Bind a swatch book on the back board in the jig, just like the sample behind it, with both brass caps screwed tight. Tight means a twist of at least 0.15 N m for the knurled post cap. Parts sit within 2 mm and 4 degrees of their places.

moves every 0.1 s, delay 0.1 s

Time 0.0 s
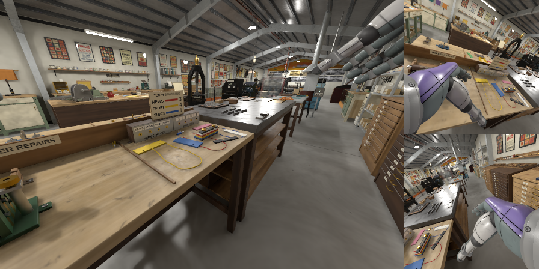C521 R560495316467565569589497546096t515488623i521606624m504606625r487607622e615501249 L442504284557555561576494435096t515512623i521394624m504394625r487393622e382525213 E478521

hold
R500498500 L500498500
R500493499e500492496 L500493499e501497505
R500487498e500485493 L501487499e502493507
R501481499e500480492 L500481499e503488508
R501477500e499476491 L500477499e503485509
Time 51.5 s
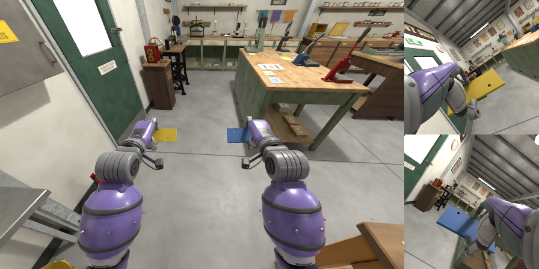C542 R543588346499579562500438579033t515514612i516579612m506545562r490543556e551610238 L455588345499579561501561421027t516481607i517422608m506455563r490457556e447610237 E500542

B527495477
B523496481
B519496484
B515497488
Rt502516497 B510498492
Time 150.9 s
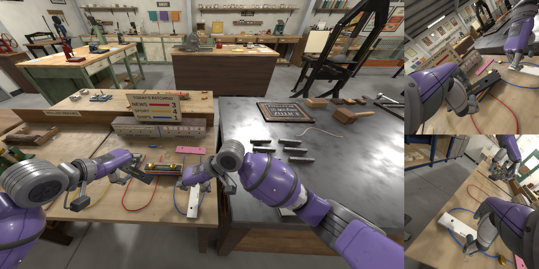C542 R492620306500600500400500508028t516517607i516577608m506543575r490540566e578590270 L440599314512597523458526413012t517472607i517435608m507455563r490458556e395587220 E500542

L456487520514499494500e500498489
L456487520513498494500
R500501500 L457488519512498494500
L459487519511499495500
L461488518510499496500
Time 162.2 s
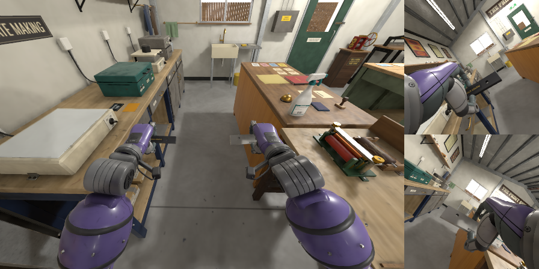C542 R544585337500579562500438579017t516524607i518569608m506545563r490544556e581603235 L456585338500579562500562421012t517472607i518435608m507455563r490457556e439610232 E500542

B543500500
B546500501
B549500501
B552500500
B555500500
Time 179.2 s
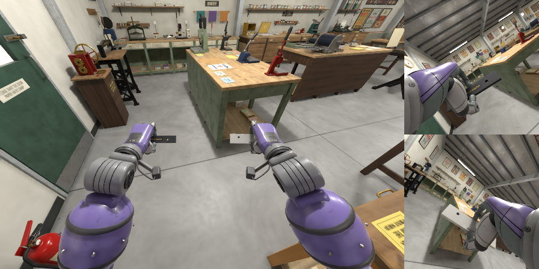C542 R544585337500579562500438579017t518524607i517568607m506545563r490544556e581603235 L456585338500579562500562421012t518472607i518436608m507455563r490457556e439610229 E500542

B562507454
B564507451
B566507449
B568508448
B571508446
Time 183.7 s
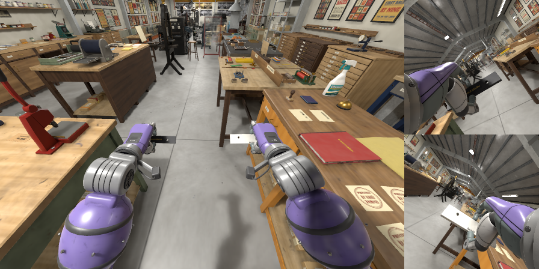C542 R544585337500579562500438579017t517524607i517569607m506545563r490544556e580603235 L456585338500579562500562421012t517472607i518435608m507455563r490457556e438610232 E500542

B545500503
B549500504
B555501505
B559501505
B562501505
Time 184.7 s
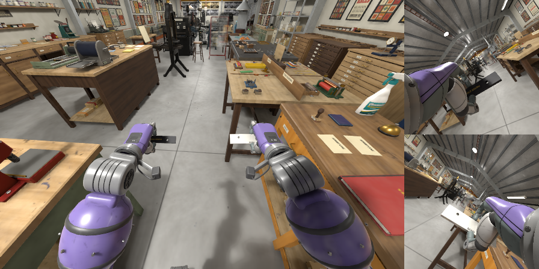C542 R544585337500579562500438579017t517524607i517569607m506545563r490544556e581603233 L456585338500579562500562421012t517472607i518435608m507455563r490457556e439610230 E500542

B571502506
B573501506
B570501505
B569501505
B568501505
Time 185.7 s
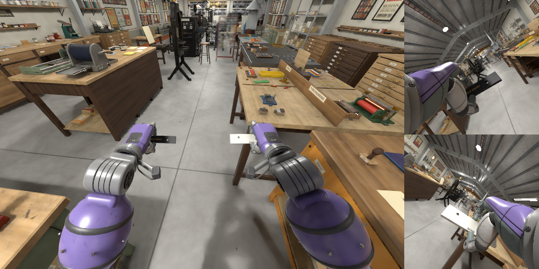C542 R544585337500579562500438579017t517524607i517569607m506545563r490544556e581603233 L456585338500579562500562421012t517472607i518435608m507455563r490457556e439609230 E500542

B544501504
B539501503
B533500502
B528500502
B521500502
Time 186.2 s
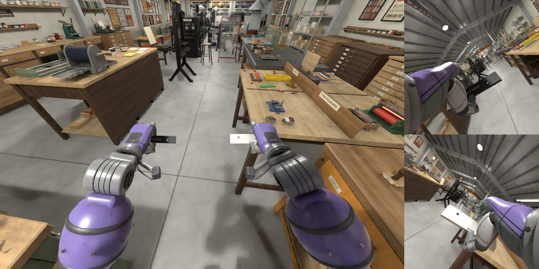C542 R544585337500579562500438579017t517524607i517569607m506545563r490544556e581603235 L456585338500579562500562421012t517472607i518435608m507455563r490457556e439610232 E500542

B515500502
B509500501
hold
hold
hold
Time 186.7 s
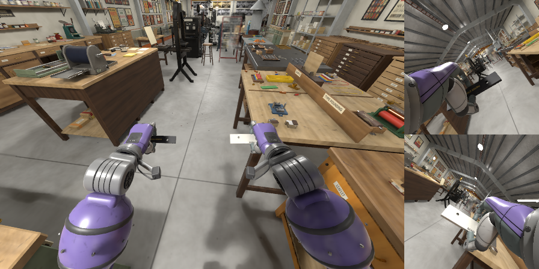C542 R544585337500579562500438579017t517524607i517569607m506545563r490544556e580603237 L456585338500579562500562421012t517472607i518435608m507455563r490457556e439609233 E500542

B503500500
B508501500
B514502500
B519503500
B526503500
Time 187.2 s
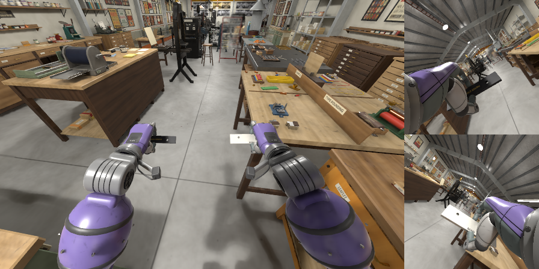C542 R544585337500579562500438579017t517524607i517569607m506545563r490544556e581603236 L456585338500579562500562421012t517472607i518435608m507455563r490457556e439610233 E500542

B532504500
B537505499
B542505499
B547506499
B552507500
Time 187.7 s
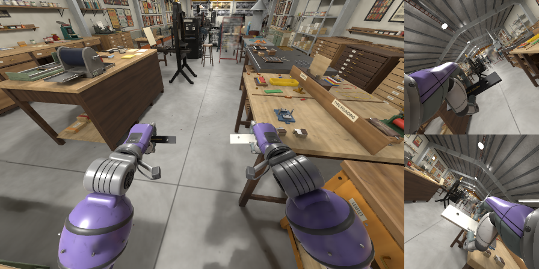C542 R544585338500579562500438579017t517524607i517569607m506545563r490544556e581603234 L456585338500579562500562421012t517472607i518435608m507455563r490457556e439610231 E500542

B555507500
B560507499
B562508499
Lt501493497 B566508499
B568509499
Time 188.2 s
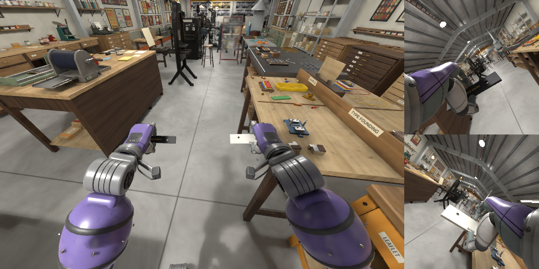C542 R544585338500579562500438579017t517524607i517569607m506545563r490544556e581603233 L456585338500579562500562421012t517472607i518435608m507455563r490457556e439610230 E500542

B570509499
B571509500
B571509500
B571509499
B570509499
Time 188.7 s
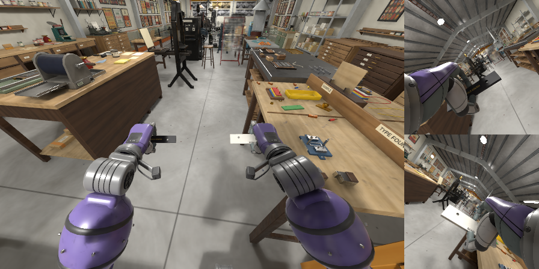C542 R544585337500579562500438579017t517524607i517569607m506545563r490544556e581603233 L456585338500579562500562421012t518472607i518435608m507455563r490457556e439609229 E500542

B570509499
B569509499
B567508499
B564508500
B561508500
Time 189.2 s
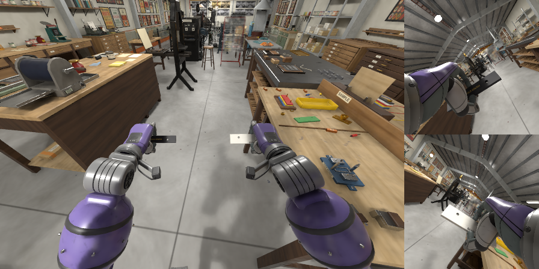C542 R544585337500579561500439579017t517524607i517569607m506545563r490544556e581603233 L456585337500579561500561421012t518472607i518435608m507455563r490457556e439609229 E500542

B557507499
B552507499
B548506499
B544506500
B538505500
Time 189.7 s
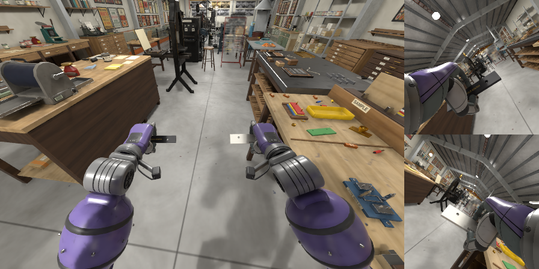C542 R544585337500579562500438579017t517524607i517569607m506545563r490544556e581603234 L456585338500579562500562421012t518472607i518435608m507455563r490457556e439609231 E500542

B533504500
B527503499
B521503500
B515502500
B510501500
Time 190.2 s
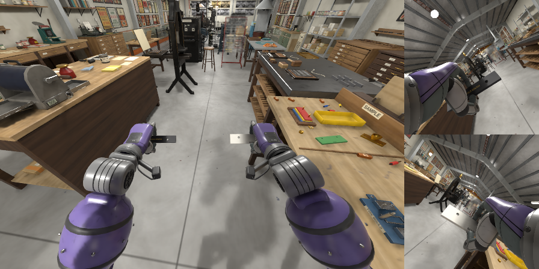C542 R544585337500579562500438579017t517524607i517569607m506545563r490544556e581603236 L456585338500579562500562421012t518472607i518435608m507455563r490457556e439609232 E500542

hold
B504501498
B510502495
B518503491
B526505488
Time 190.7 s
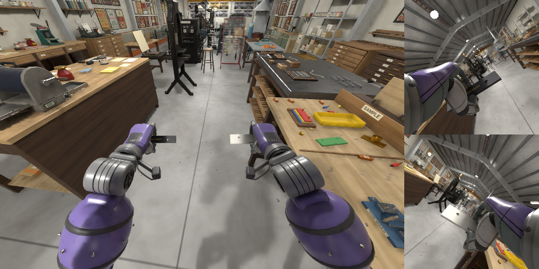C542 R544585338500579562500438579017t517524607i517569607m506545563r490544556e581603237 L456585338500579562500562421012t518472607i518435608m507455563r490457556e439610233 E500542

B533506485
B538507483
B544508479
B549508477
B554509475
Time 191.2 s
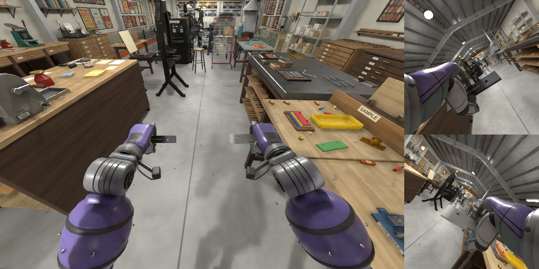C542 R544585337500579562500438579017t517524607i517569607m506545563r490544556e581603235 L456585338500579562500562421012t518472607i518435608m507455563r490457556e439610230 E500542

B559510472
B563510470
B564510470
B568511468
B568511468
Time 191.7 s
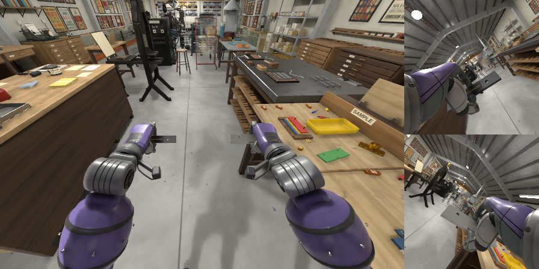C542 R544585337500579562500438579017t517524607i517569607m506545563r490544556e581603234 L456585338500579562500562421012t518472607i518435608m507455563r490457556e439610229 E500542

B569511468
B570511467
B569511467
B567511468
B565511470
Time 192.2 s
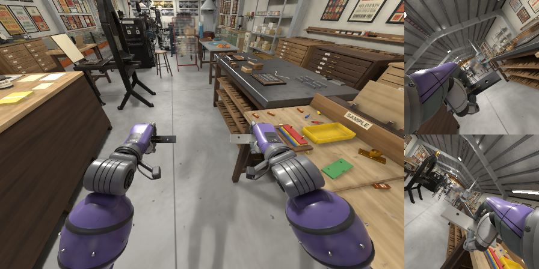C542 R544585337500579562500438579017t517524607i517569607m506545563r490544556e581603234 L456585338500579562500562421012t518472607i518435608m507455563r490457556e439609229 E500542

B562510471
B559510472
B556509474
B549508477
B544508479
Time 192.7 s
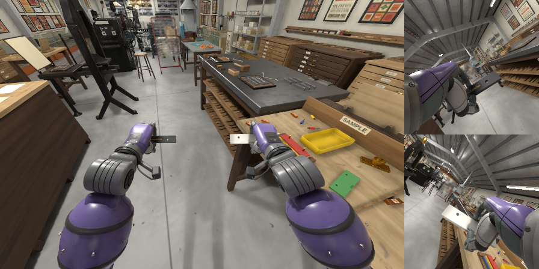C542 R544585337500579561500439579017t517524607i517569607m506545563r490544556e581603234 L457586337500579561500561421012t518472607i518435608m507455563r490457556e439609229 E500542

B539507481
B533506484
B525505488
B519504491
B512502495
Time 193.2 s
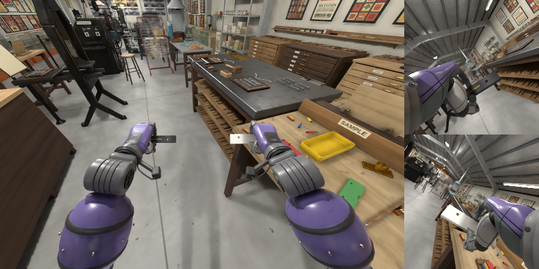C542 R544585337500579561500439579017t517524607i517569607m506545563r490544556e581603235 L456585338500579561500561421012t518472607i518435608m507455563r490457556e439609232 E500542

B505501498
B502501496
B504502489
B508505481
B512507472
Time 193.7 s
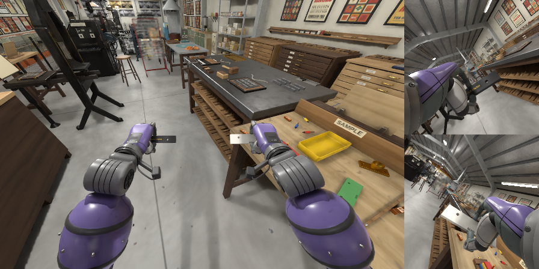C542 R544585338500579562500438579017t517524607i517569607m506545563r490544556e580603238 L456585338500579562500562421012t518472607i518435608m507455563r490457556e438610233 E500542

B516509465
B520510456
B522512450
B525513443
B527514438
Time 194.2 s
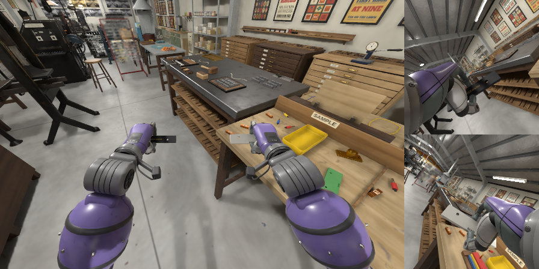C542 R544585337500579562500438579017t517524607i517569607m506545563r490544556e581603237 L456585338500579562500562421012t518472607i518435608m507455563r490457556e439610231 E500542

B529515434
B531516430
B533516426
B535517422
B535517421
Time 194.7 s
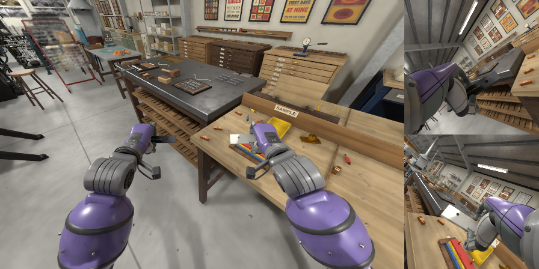C542 R544585337500579562500438579017t517524607i517569607m506545563r490544556e581603238 L456585338500579562500562421012t518472607i518435608m507455563r490457556e439610230 E500542

Lt499493497 B535518420
B535518419
B536518418
B535517422
B534517422
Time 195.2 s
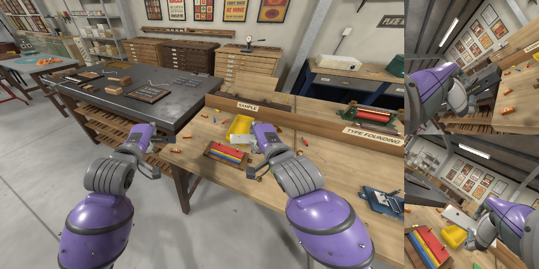C542 R544585337500579562500438579017t517524607i517569607m506545563r490544556e581603237 L457585338500579562500562421012t517472607i518435608m507455563r490457556e440610230 E500542

B532516426
B530515432
B528515436
B526513442
B523512448
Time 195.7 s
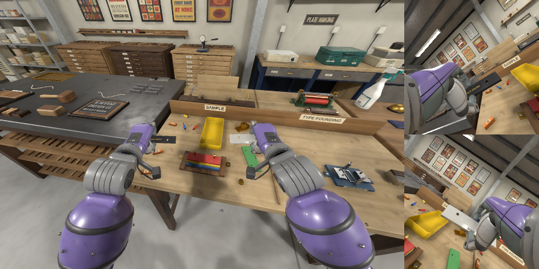C542 R544585337500579562500438579017t517524607i517569607m506545563r490544556e581603237 L456585338500579562500562421012t517472607i518435608m507455563r490457556e439609231 E500542

B520511453
B516509461
B513507469
B510506476
B506504486
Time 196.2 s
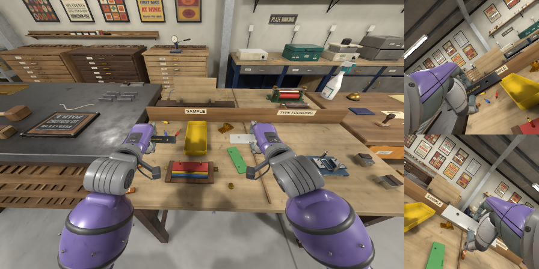C542 R544585337500579562500438579017t517524607i517569607m506545563r490544556e581603237 L456585338500579562500562421012t517472607i518435608m507455563r490457556e439610232 E500542

B503502494
hold
hold
hold
hold
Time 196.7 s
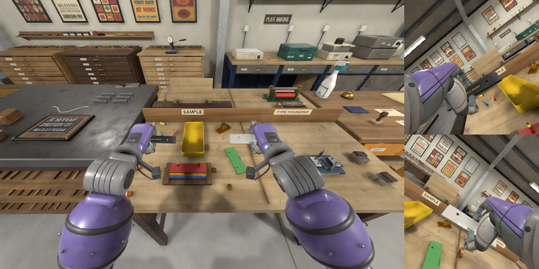C542 R544585337500579562500438579017t517524607i517569607m506545563r490544556e580603237 L456585338500579562500562421012t517472607i518435608m507455563r490457556e439610233 E500542

hold
R500498500 L500498500
Re501507507 Le500507508
Re501513512 Le500514513
R500500500e501516515 Le500517516
R500498500e501513514 L500497500e500514516
Re501510510 L500501500e500511511
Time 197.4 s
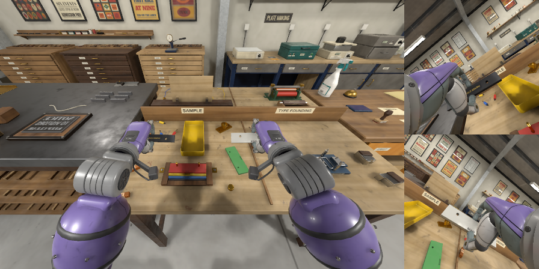C542 R544580334500579561500439579017t517524607i517569607m506545563r490544556e581602238 L456580334500579562500562421012t517472607i518435608m507455563r490457556e439609235 E500542

Le500505506
L500499500
hold
hold
Rt501508497
